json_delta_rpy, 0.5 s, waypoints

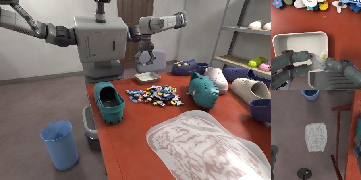R 529 -389 335, 0 0 -100, 0 100 0, 126, tips 0 -75 146, 12 74 147, -12 74 147. L 444 195 117, 12 -5 -99, -2 -100 5, 23, tips 0 23 130, 12 -17 130, -12 -18 129. Camera 1209 -194 401, -81 34 -48, 38 92 1

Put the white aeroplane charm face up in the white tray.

{"right": {"position": {"x": 0.4, "y": 0.4, "z": -0.4}, "rotation": {"roll": -0.1, "pitch": 0.0, "yaw": 0.0}}, "left": {"position": {"x": -12.1, "y": 38.4, "z": -51.8}, "rotation": {"roll": 3.0, "pitch": 6.1, "yaw": -8.1}, "grip": 0.07, "thumb": {"thumb_x": 0.0, "thumb_y": -2.8, "thumb_z": -1.1}, "index": {"index_x": 0.0, "index_y": 4.0, "index_z": -1.0}, "middle": {"middle_x": 0.0, "middle_y": 4.0, "middle_z": -1.0}}}
